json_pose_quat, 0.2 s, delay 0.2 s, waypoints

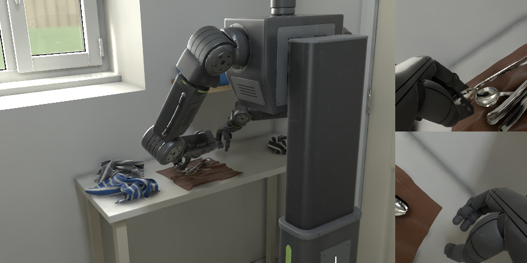R 542 -149 862, 7 0 -100, 100 1 7, 25, tips 13 20 104, 20 58 105, 5 58 105, -8 34 55, -18 33 50. L 520 67 836, 34 4 -94, -90 -26 -34, 1, tips 13 -31 104, 20 -43 105, 5 -45 104, -8 -36 47, -18 -35 43. Base. Camera -798 792 1420, 82 -50 -29, -53 -85 -3
{"right": {"position": [0.542, -0.149, 0.862], "rotation": [0.025, 0.704, 0.709, 0.025], "gripper": 0.025, "thumb": [0.013, 0.020, 0.104], "index": [0.020, 0.058, 0.105], "middle": [0.005, 0.058, 0.105], "ring": [-0.008, 0.034, 0.055], "little": [-0.018, 0.033, 0.050]}, "left": {"position": [0.520, 0.067, 0.836], "rotation": [0.120, -0.785, 0.595, -0.125], "gripper": 0.001, "thumb": [0.013, -0.031, 0.104], "index": [0.020, -0.043, 0.105], "middle": [0.005, -0.045, 0.104], "ring": [-0.008, -0.036, 0.047], "little": [-0.018, -0.035, 0.043]}, "base": [0.000, 0.000, 0.000]}

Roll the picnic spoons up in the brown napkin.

{"right": {"position": [0.542, -0.150, 0.862], "middle": [0.004, 0.058, 0.105], "ring": [-0.008, 0.034, 0.056]}, "left": {"position": [0.523, 0.063, 0.836], "rotation": [0.119, -0.761, 0.624, -0.132], "thumb": [0.015, -0.047, 0.097], "index": [0.018, -0.035, 0.102], "middle": [0.005, -0.039, 0.102], "ring": [-0.008, -0.035, 0.048]}}
